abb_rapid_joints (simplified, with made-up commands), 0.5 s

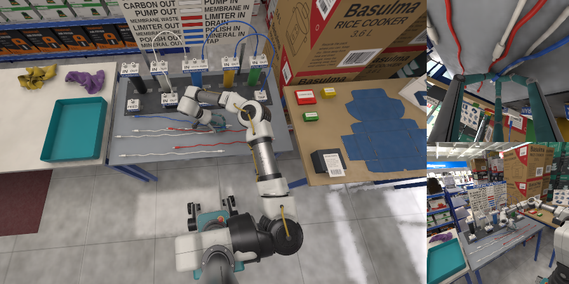R joints 108 5 -129 62 -83 97 -121, 613 -144 774, -9 -64 -77, 99 -14 0, 6, tips 0 -13 199, 1 6 196, -6 5 197. Torso joints 239. Base. Camera 160 -12 1736, 35 -6 -93, -16 -99 0
MoveAbsJ [107.9,4.7,-128.9,62.0,-82.9,96.6,-121.0], v10, fine, tool0;
g_MoveTo 5.8;
Set_thumb [0.0,-13.4,199.0];
Set_index [1.0,6.1,195.7];
Set_middle [-6.4,5.2,197.5];
Set_torso [238.9];
Set_base [0.0,0.0,0.0];

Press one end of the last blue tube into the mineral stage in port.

MoveAbsJ [114.7,8.8,-127.2,70.9,-82.9,97.3,-113.7], v100, fine, tool0;
g_MoveTo 53.2;
Set_thumb [0.0,25.9,179.9];
Set_index [-33.8,-19.7,171.8];
Set_middle [33.8,-19.8,171.5];
Set_base [0.1,-0.1,0.0];
